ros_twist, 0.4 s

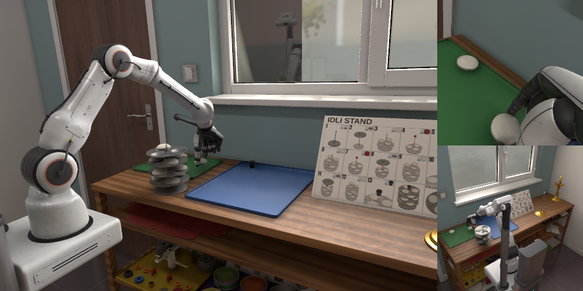R 754 13 869, -5 21 -98, 97 26 0, 31, tips 22 30 176, 21 101 177, 9 63 94, -14 59 84, -30 57 76. Base. Camera -398 -873 1312, 80 55 -25, 55 -83 -6

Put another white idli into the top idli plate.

twist: {linear: {x: -0.064, y: -0.004, z: 0.142}, angular: {x: 0.00, y: -0.01, z: -0.60}}
gripper: {position: 0.015}
thumb: {thumb_x: 0.000, thumb_y: 0.000, thumb_z: 0.000}
index: {index_x: 0.000, index_y: 0.000, index_z: 0.000}
middle: {middle_x: 0.000, middle_y: 0.000, middle_z: 0.000}
ring: {ring_x: 0.000, ring_y: 0.000, ring_z: 0.000}
little: {little_x: 0.000, little_y: 0.000, little_z: 0.000}
cmd_vel: {linear: {x: 0.000, y: 0.000}, angular: {z: 0.000}}
